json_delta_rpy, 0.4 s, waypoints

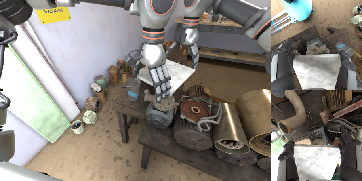R 657 -89 360, 1 -1 -100, -38 -92 1, 126, tips 0 -76 145, 23 74 147, 0 74 147, -23 74 147. L 437 41 359, -1 1 -100, 63 78 0, 126, tips 0 76 144, 23 -74 147, 0 -74 147, -23 -73 146. Base. Camera 132 18 594, 73 16 -66, 22 -98 0

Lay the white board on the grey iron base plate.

{"right": {"position": {"x": -8.4, "y": -20.4, "z": 0.7}, "rotation": {"roll": 0.3, "pitch": 0.7, "yaw": 1.4}, "thumb": {"thumb_x": 0.0, "thumb_y": -2.1, "thumb_z": -0.8}, "index": {"index_x": 0.0, "index_y": -0.1, "index_z": 0.0}, "middle": {"middle_x": 0.0, "middle_y": -0.1, "middle_z": 0.0}, "ring": {"ring_x": 0.0, "ring_y": -0.4, "ring_z": 0.1}}, "left": {"position": {"x": -2.4, "y": -28.6, "z": 1.6}, "rotation": {"roll": -0.7, "pitch": -0.3, "yaw": -0.1}, "thumb": {"thumb_x": 0.0, "thumb_y": 2.1, "thumb_z": 0.0}, "ring": {"ring_x": 0.0, "ring_y": 1.0, "ring_z": 0.3}}, "base": {"forward": 0.0, "left": -0.1, "turn_left": 0.0}}
